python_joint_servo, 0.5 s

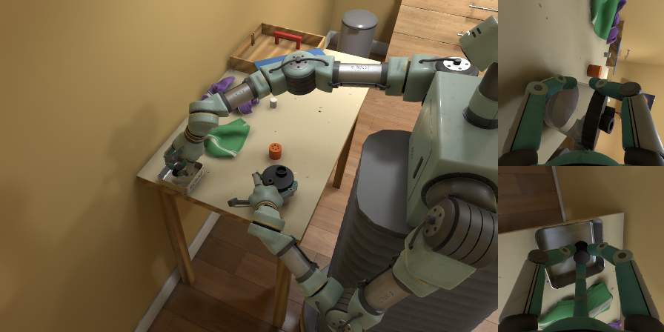R joints 85 5 -105 46 -113 62 -104, 727 -42 50, 41 11 -91, 65 -73 20, 20, tips 0 -17 146, 16 10 146, -16 9 146. L joints 16 9 -22 108 -143 84 -38, 457 -56 44, 24 -87 -42, 57 -23 79, 69, tips 0 23 145, 17 -5 143, -77 -40 141. Torso joints 354. Base. Camera 283 662 961, 20 -63 -75, -96 -28 -1
right.servo_j([1.477, 0.091, -1.837, 0.807, -1.975, 1.084, -1.812])
right.gripper.move(0.020)
right.move_thumb(0.000, -0.017, 0.146)
right.move_index(0.016, 0.010, 0.146)
right.move_middle(-0.016, 0.009, 0.146)
left.servo_j([0.274, 0.152, -0.387, 1.892, -2.503, 1.460, -0.661])
left.gripper.move(0.069)
left.move_thumb(0.000, 0.023, 0.145)
left.move_index(0.017, -0.005, 0.143)
left.move_middle(-0.077, -0.040, 0.141)
torso.move(0.354)
base.move(0.000, 0.000, 0.000)

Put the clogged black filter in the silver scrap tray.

right.servo_j([1.455, 0.081, -1.836, 0.780, -1.975, 1.064, -1.819])
right.gripper.move(0.005)
right.move_thumb(0.000, -0.003, 0.140)
right.move_index(-0.001, 0.000, 0.137)
right.move_middle(0.002, -0.001, 0.137)
left.servo_j([0.268, 0.151, -0.384, 1.883, -2.496, 1.457, -0.668])
left.gripper.move(0.054)
left.move_thumb(-0.002, 0.005, 0.136)
left.move_index(0.001, -0.015, 0.139)
left.move_middle(-0.038, -0.016, 0.149)
